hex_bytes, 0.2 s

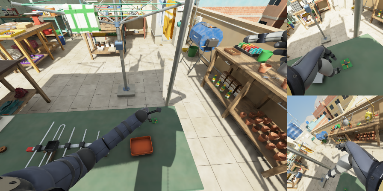R 286 86 278, -32 33 89, 95 11 30, 96, tips 15 -12 123, 21 106 124, 4 106 125, -13 107 122, -28 104 102. L 45 674 479, 33 94 6, 17 0 -99, 16, tips 15 -25 124, 15 -68 125, 6 -44 74, -10 -40 66, -21 -39 59. Base. Camera 720, 0 69 73, 100 0 0

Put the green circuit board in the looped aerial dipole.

8008008008008008000008008008008008008008008008008008008008008008008988008E3800800800D867FA7EB80480481B804800800800800800800800800800800800800
